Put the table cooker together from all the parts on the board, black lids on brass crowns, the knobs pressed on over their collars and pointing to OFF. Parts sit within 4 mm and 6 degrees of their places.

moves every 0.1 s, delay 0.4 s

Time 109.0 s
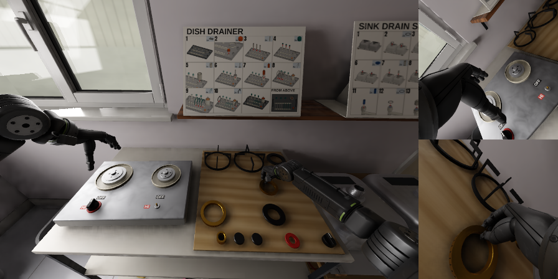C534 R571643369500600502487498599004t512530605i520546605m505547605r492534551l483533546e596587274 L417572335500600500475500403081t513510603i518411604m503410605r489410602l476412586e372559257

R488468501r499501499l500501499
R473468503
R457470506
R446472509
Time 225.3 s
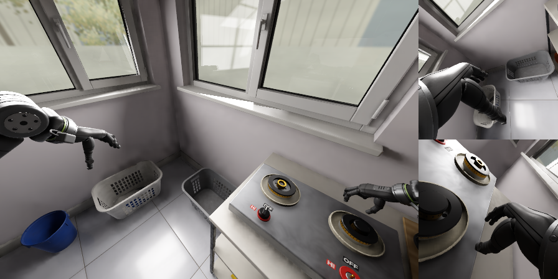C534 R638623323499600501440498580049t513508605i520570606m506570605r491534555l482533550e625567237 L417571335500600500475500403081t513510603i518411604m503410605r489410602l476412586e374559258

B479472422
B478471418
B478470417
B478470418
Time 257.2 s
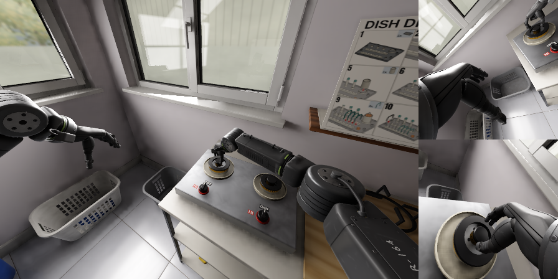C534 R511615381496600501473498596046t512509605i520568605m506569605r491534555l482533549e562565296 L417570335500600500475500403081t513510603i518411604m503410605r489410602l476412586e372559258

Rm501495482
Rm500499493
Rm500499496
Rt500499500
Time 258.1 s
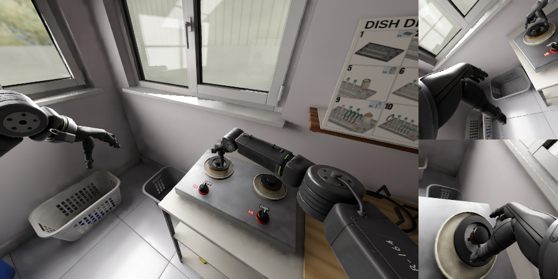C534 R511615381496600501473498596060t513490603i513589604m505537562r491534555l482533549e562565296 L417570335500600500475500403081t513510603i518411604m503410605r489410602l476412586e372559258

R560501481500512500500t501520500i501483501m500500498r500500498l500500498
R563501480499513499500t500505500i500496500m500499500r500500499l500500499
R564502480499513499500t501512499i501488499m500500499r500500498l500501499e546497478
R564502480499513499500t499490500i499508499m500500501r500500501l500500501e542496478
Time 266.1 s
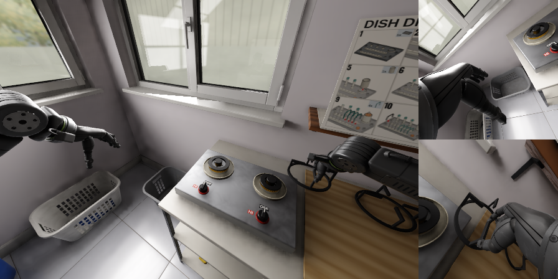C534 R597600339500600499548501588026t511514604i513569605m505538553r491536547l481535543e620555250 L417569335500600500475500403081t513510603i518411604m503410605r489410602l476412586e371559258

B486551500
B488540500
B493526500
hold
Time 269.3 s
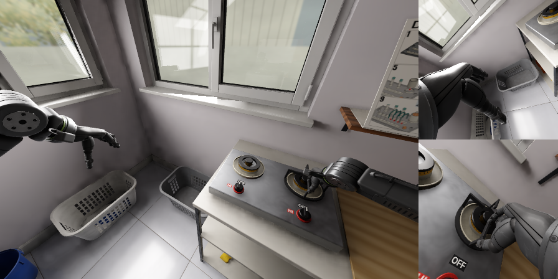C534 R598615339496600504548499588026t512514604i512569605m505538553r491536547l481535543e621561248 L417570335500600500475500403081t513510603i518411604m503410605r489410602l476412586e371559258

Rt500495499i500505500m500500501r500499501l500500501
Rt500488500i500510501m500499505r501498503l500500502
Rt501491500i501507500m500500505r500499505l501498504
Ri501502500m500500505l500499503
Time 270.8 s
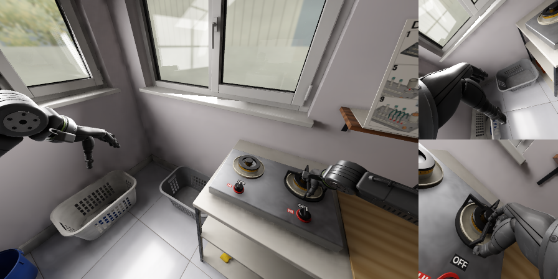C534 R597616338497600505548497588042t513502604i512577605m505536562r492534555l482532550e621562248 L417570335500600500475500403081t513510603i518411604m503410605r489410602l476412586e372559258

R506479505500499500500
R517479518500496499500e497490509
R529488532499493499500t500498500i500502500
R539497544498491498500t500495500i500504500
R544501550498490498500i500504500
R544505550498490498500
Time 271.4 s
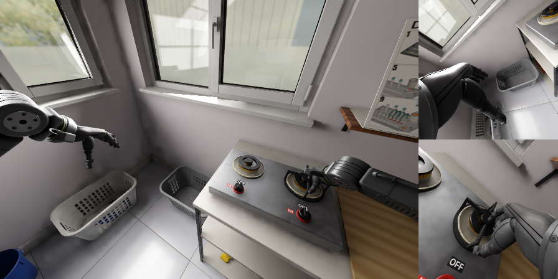C534 R599612339497600505547497588042t513502604i512577605m505536562r492534555l482532550e621561248 L417570335500600500475500403081t513510603i518411604m503410605r489410602l476412586e372559258

R541509546499490498500
R530516533500491498500
R518522519500493498500
R508517507
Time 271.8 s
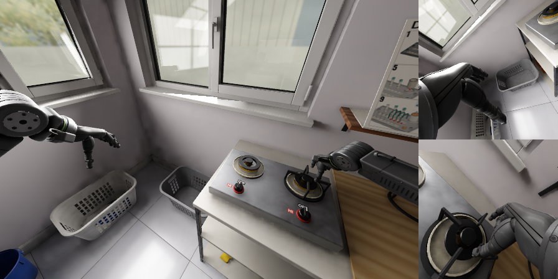C534 R612610354498600501538499593048t513498604i512581605m505536562r492534555l482532550e618559256 L417570335500600500475500403081t513510603i518411604m503410605r489410602l476412586e371559258

R503510502
hold
hold
hold
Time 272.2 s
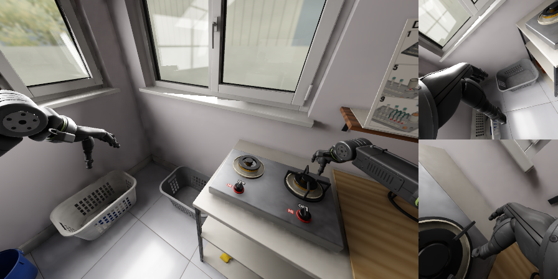C534 R621616365499600500528501596049t513497604i512581605m505536562r492534555l482532550e610563267 L417570335500600500475500403081t513510603i518411604m503410605r489410602l476412586e372559258

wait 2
B501497498
B502488492
B505474484
R504501498 B507461475
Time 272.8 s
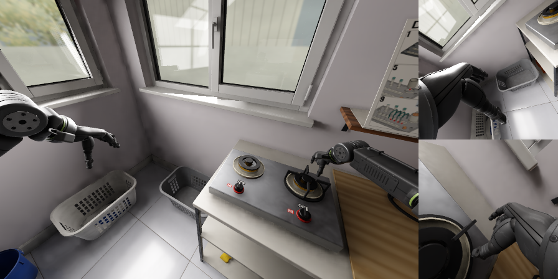C534 R622617365500600500528500596049t513497604i512581605m505536562r492534555l482532550e609564269 L417570335500600500475500403081t513510603i518411604m503410605r489410602l476412586e372559258

B509450468
B510441463
B511436460
B511435459
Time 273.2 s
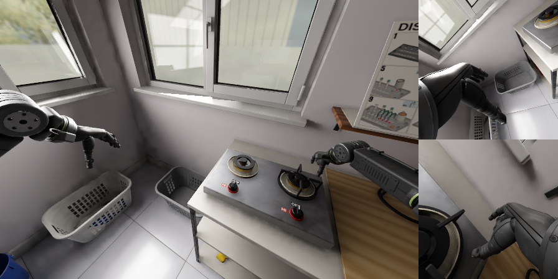C534 R623617365501600500528500596049t513497604i512581605m505536562r492534555l482532550e609565270 L418570335501600500475500403081t513510603i518411604m503410605r489410602l476412586e372559257

B510438460
B509443463
B508451468
B507462475
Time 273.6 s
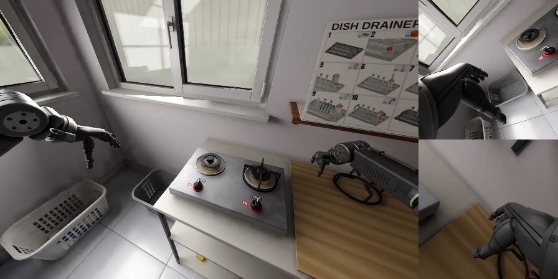C534 R622618365500600500528500596049t513497604i512581605m505536562r492534555l482532550e609564268 L417570335500600500475500403081t513510603i518411604m503410605r489410602l476412586e371559257

B505475484
B502488492
hold
hold
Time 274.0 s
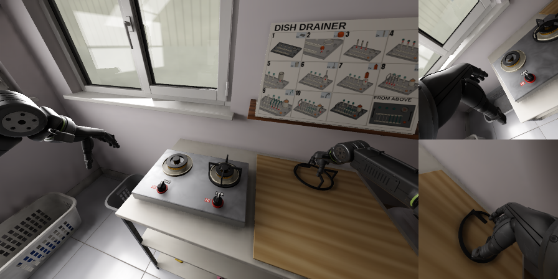C534 R621618365500600500527500596049t513497604i512581605m505536562r492534555l482532550e608564268 L416569335499600500475500403081t513510603i518411604m503410605r489410602l476412586e370559258

hold
hold
hold
hold
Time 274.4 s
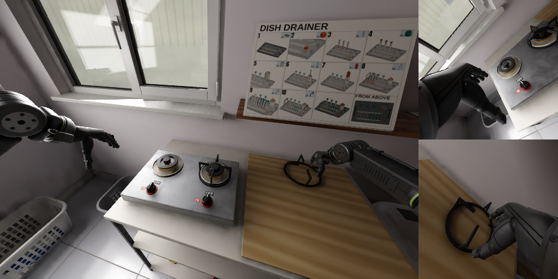C534 R621617365500600500527500596049t513497604i512581605m505536562r492534555l482532550e609564268 L416570335500600500475500403081t513510603i518411604m503410605r489410602l476412586e371559257

hold
hold
R498508500
R496517501
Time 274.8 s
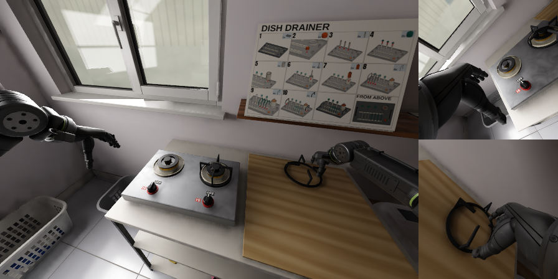C534 R622618365500600500528500596049t513497604i512581605m505536562r492534555l482532550e609564268 L417570335500600500475500403081t513510603i518411604m503410605r489410602l476412586e371559258

R496525501
R497525500
R499522499
R500515498
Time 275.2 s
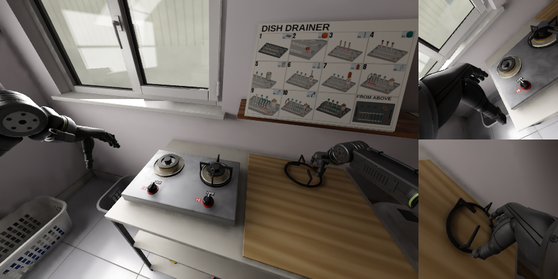C534 R622619366500600500528500596049t513497604i512581605m505536562r492534555l482532550e609565269 L417570335500600500475500403081t513510603i518411604m503410605r489410602l476412586e372559258

R500509498
hold
hold
Rt500505500i500496500
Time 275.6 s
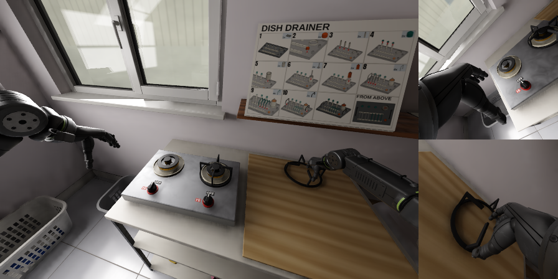C534 R621627366500600500528500596049t513497604i512581605m505536562r492534555l482532550e607569270 L417570335500600500475500403081t513510603i518411604m503410605r489410602l476412586e372559258

Rt500507500i500494500
Ri500494500
Rt499506500i500494500
Rt499506500i500494500
Ri500499500
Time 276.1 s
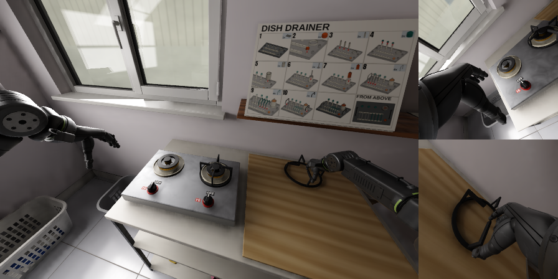C534 R621629366500600500528500596045t513500604i512579605m505536562r492534555l482532550e607570270 L417570335500600500475500403081t513510603i518411604m503410605r489410602l476412586e372559258

Rt501517499i501483499m500500499r500500499
Rt503534494i504465493m500500497r500500497l500500498
Rt505547485i506452483l501500498
Rm500500497
Rt505548483m500500497r500500498l501501498
Rr500500498
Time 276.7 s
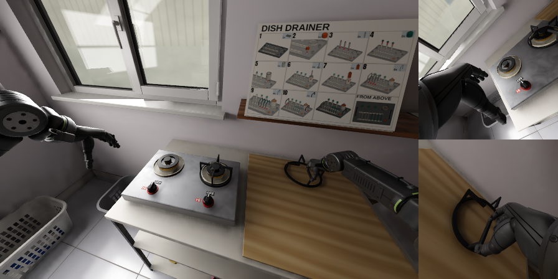C534 R621629366500600500528500596035t512507604i512573605m505536562r492534555l482532550e607570270 L417570335500600500475500403081t513510603i518411604m503410605r489410602l476412586e371559258

Rt505546483i506452482m500500497r500500498l500500498
hold
R500498499t504544484i506450482m500500498r500500498l500500498
R498489499
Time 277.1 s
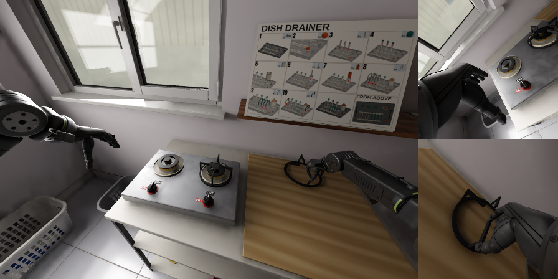C534 R621629366500600500528500596033t513509605i513573605m505536558r492534552l483533547e607570270 L417570335500600500475500403081t513510603i518411604m503410605r489410602l476412586e372559258

R492480500t505543485i507449482m500501498r500501498l500501498
R476474501
R459473501
R444474502e499485504
R437475502501499500500t503543484r500501499l500501499e496485508
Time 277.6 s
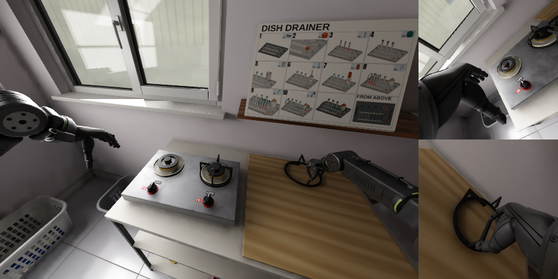C534 R620628366500600500528500596033t513510604i512575605m505536555r492534549l482533544e607569270 L417570335500600500475500403081t513510603i518411604m503410605r489410602l476412586e371559258

R434476503e491487512
R433477503e487489515
R433477503e483491518
R433477502e480490520
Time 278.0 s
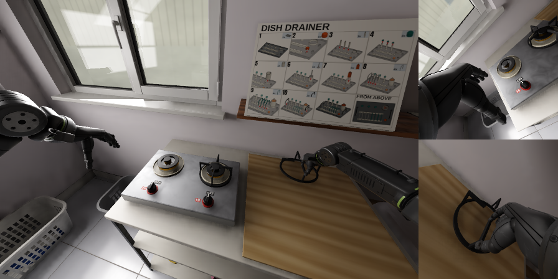C534 R606619367500600500528500596033t514510605i512575605m505537553r492535548l482534543e607564270 L417570335500600500475500403081t513510603i518411604m503410605r489410602l476412586e371559258

R433477502501499500500e477490522
R433477502e473489524
R433476503e470489523
R434477503e466489523
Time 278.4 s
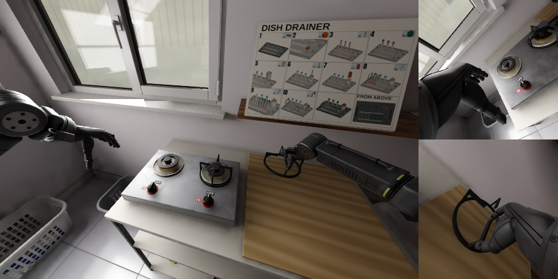C534 R583612368500600500527500596033t513510604i512575605m505537553r492535547l482535543e603560276 L417570335500600500475500403081t513510603i518411604m503410605r489410602l476412586e371559257

R433477503501499500500e463489522
R434477502e459488522
R433476502e455481521
R434477502501499500500e452480519
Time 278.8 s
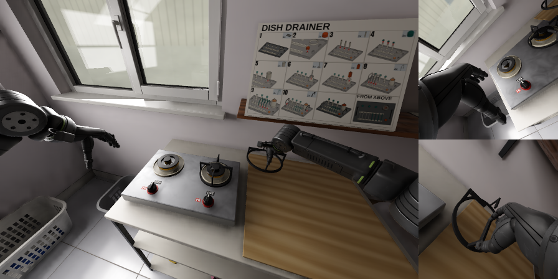C534 R560605370500600500526500596033t513510604i512575605m505537553r492535547l482535543e593556284 L417570335500600500475500403081t513510603i518411604m503410605r489410602l476412586e372559257

R436477502e449477516
R440481502e449480512
R453491501e459488508
R469502500502499500500e472499506
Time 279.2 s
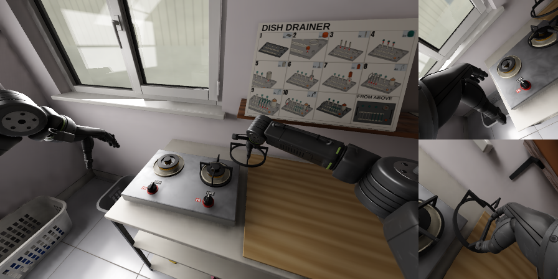C534 R537597372500600499525500597033t512510604i512575605m505537553r492535547l482535543e578551291 L417570335500600500475500403081t513510603i518411604m503410605r489410602l476412586e372559257

R486506499e486504503
R496504499e494504502
Re497501501
hold
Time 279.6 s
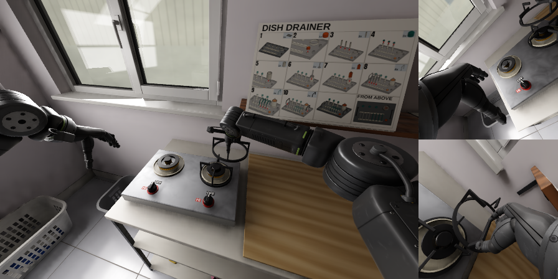C534 R519592373500600499525500597033t512510604i512575605m505537553r492535547l482535543e566546294 L417570335500600500475500403081t513510603i518411604m503410605r489410602l476412586e372559257

hold
hold
hold
B499502500
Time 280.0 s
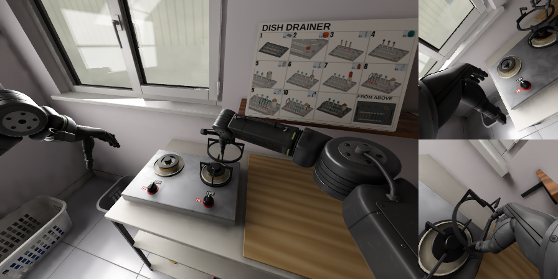C534 R515595373500600500524500597033t512510604i512575605m505537553r492535547l482535543e563547295 L417570335500600500475500403081t513510603i518411604m503410605r489410602l476412586e372559258

B497509500
B494520500
B491531500
B488541500
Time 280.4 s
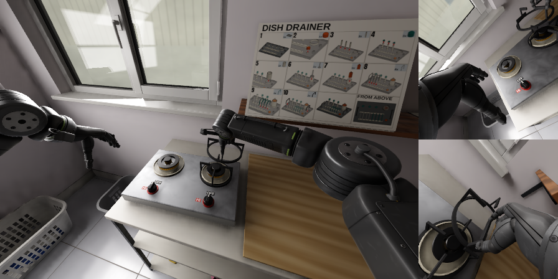C534 R515595373500600500524500597033t512510604i512575605m505537553r492535547l482535543e563547295 L417570335500600500475500403081t513510603i518411604m503410605r489410602l476412586e372559257

B486548500
B484554500
B483558501
B482561501
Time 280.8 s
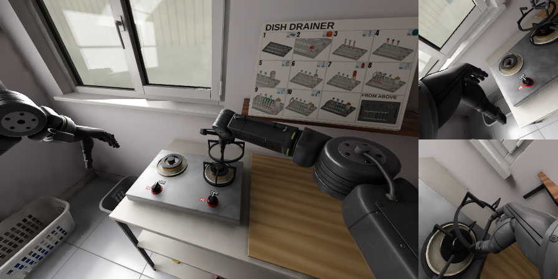C534 R514595373500600500524500597033t512510604i512575605m505537553r492535547l482535543e559546295 L417569335500600500475500403081t513510603i518411604m503410605r489410602l476412586e368559257

B482561500
B483559500
B484554500
B486549500
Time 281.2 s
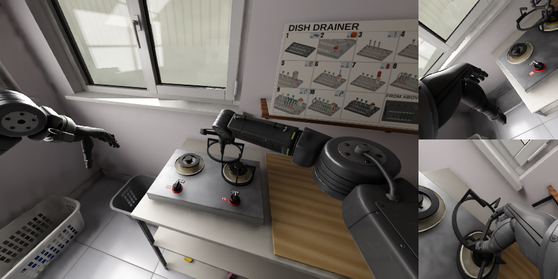C534 R515595373500600500524500597033t512510604i512575605m505537553r492535547l482535543e562547295 L417570335500600500475500403081t513510603i518411604m503410605r489410602l476412586e372559257

B488541500
B490533501
B493522501
B496512500
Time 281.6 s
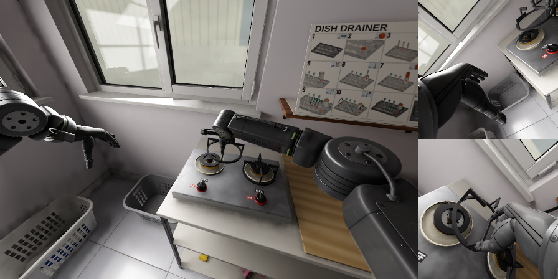C534 R516595373501600500524500597033t512510604i512575605m505537553r492535547l482535543e562547295 L418570335500600500475500403081t513510603i518411604m503410605r489410602l476412586e370559258

hold
hold
hold
hold
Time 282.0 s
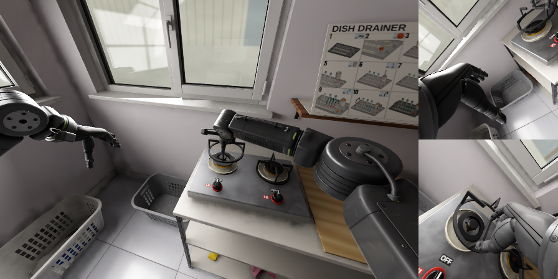C534 R516595373501600500524500597033t512510604i512575605m505537553r492535547l482535543e565547295 L418570335500600500475500403081t513510603i518411604m503410605r489410602l476412586e373559258

hold
hold
hold
hold
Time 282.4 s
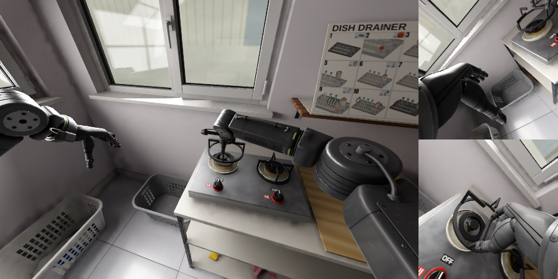C534 R515595373500600500524500597033t512510604i512575605m505537553r492535547l482535543e562547295 L417569335500600500475500403081t513510603i518411604m503410605r489410602l476412586e371559257

R501507500499500499500
R500517501497499498500
R499526502496499497500
R500529503495499497500
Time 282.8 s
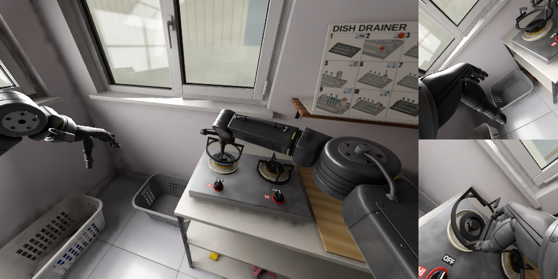C534 R515595373500600500524500597033t512510604i512575605m505537553r492535547l482535543e563547295 L417570335500600500475500403081t513510603i518411604m503410605r489410602l476412586e372559258

R501526503
R501522501498500499500e489520502
R501516498
R500512496
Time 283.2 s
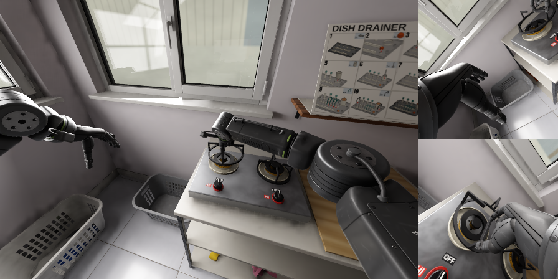C534 R515601374502600496523504597033t512510604i512575605m505537553r492535547l482535543e559551296 L417570335500600500475500403081t513510603i518411604m503410605r489410602l476412586e372559258

R499509494502500499500
R499508494504499499500
R500508494506500499500
R500508494507500499500
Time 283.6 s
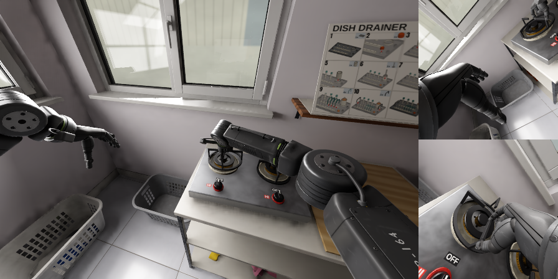C534 R515608375504600492523507597033t512511604i512575605m505537553r492535547l482535543e557556296 L417570335500600500475500403081t513510603i518411604m503410605r489410602l476412586e372559257

R500507494507500498500
R499507494506500498500t502533491i505459490e503499500
R500504495504500499500t500512499i501485500e501497500
Rt500499500i498501500
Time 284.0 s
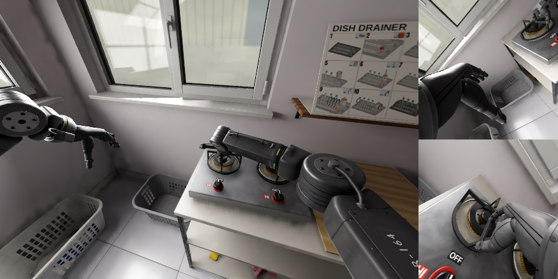C534 R515612373505600495523504597033t512510604i512575605m505537553r492535547l482535543e559558296 L417570335500600500475500403081t513510603i518411604m503410605r489410602l476412586e372559257

Ri498502500
Rt501499500i499502500
R501499499t501499500i500502500
Rt501495500i499504500m500500501r500500501l500500501
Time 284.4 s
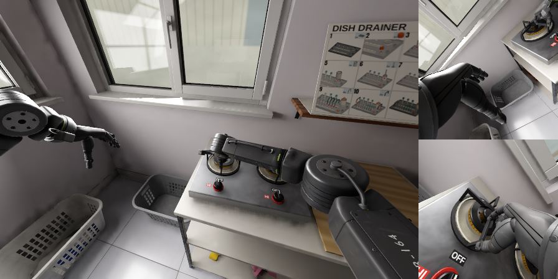C534 R515615372506600502523497597034t512509604i515575605m505537553r492535547l482535543e561558296 L417570335500600500475500403081t513510603i518411604m503410605r489410602l476412586e372559258

Rt500488499i499509499m500499505r500499504l501498502
Rt500489500i500507500m500499506r500499503l500499503
Rt500493500i501502500m500499506r500499506
Rt500499500i501497501m500500504l500499505
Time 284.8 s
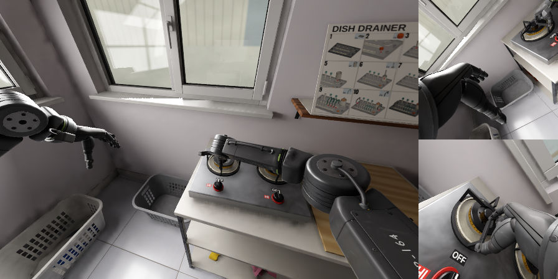C534 R514616372506600502523496597040t513506604i512580605m505537553r492535548l482535543e561558296 L417570335500600500475500403081t513510603i518411604m503410605r489410602l476412586e372559258

Ri500496501m500500503
Ri500497500r500500502
Ri500498500
hold
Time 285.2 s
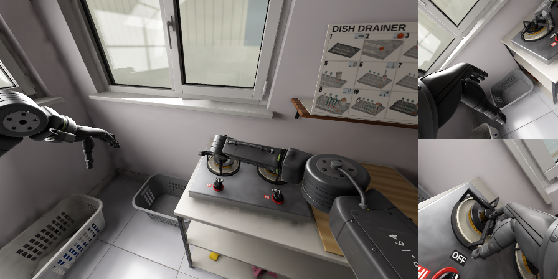C534 R514616372506600502523497597052t512496604i513585605m505536560r492534553l482534546e561558296 L417570335500600500475500403081t513510603i518411604m503410605r489410602l476412586e372559258

R501498499
hold
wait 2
R501487498
R502476498
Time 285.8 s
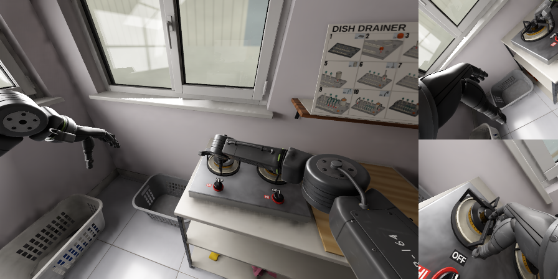C534 R514616372506600502523497597049t512497604i513582605m505536562r492534555l482532550e561558296 L417570335500600500475500403081t513510603i518411604m503410605r489410602l476412586e372559258

R508465495
R516463492500502500500t500503500i500497500
R533470485500504500500t500511501i500490501r500500499e530474492
R548479480500507500500t500503500i500498500r499500500e540472487
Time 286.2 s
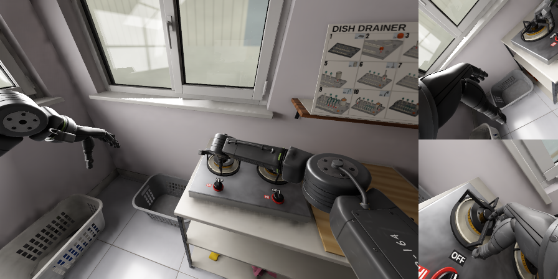C534 R514613372506600502523497597049t512497604i513582605m505536562r492534555l482532550e561557296 L417570335500600500475500403081t513510603i518411604m503410605r489410602l476412586e372559258

R560486475500508500500e548469481
R564489473500509500500e546466477
R565490472499509500500t500498500e544467473
R565490472499510500500r501500500e543474471
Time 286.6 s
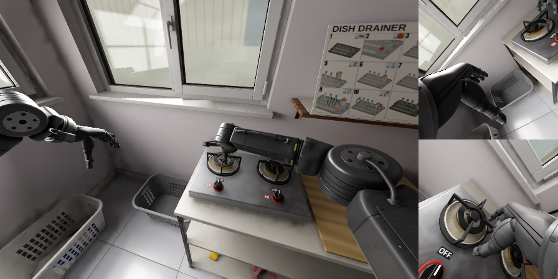C534 R524602368507600502527496596040t512503605i513575606m505536562r492534555l482532550e571548293 L417570335500600500475500403081t513510603i518411604m503410605r489410602l476412586e372559258

R565490472499510500500e543484469
R565491473499510500500e543491467
R564491473499509500500e541495466
R561492475499509500500e537497466
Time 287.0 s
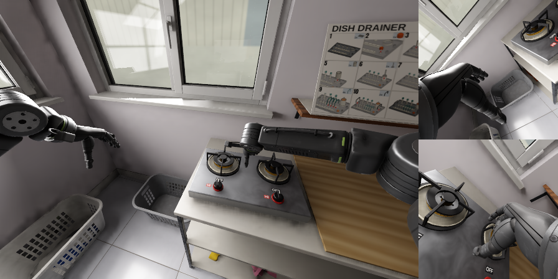C534 R545598359507600502537496593045t512500604i513579605m505536562r491534555l482532550e587537285 L417570335500600500475500403081t513510603i518411604m503410605r489410602l476412586e372559258

R551492479500507500500
R538495483500506500500
R522496490
hold
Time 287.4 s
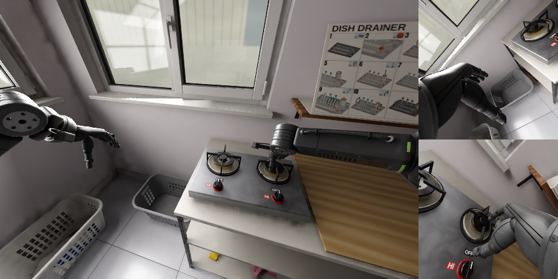C534 R566595350506600501547496588045t512500604i513579605m505536562r492534555l482532550e601534273 L417570335500600500475500403081t513510603i518411604m503410605r489410602l476412586e372559258

R503499498
hold
hold
hold
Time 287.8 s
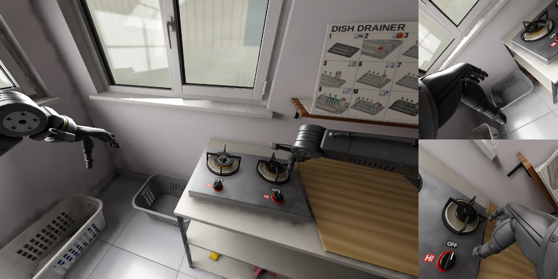C534 R576593346506600501551496586045t512500604i513579605m505536562r492534555l482532550e607535267 L417570335500600500475500403081t513510603i518411604m503410605r489410602l476412586e372559258

hold
hold
hold
hold
